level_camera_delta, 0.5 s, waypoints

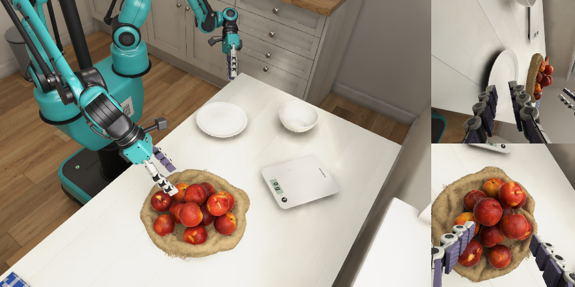R -95 747 546, 55 83 -11, 14 -22 -97, 83. L 95 842 1142, 6 48 -87, 26 -85 -45, 20. Camera 945, 2 74 67, 100 -3 0

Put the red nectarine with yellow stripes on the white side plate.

R597518490505489525500 L492496478513531465500
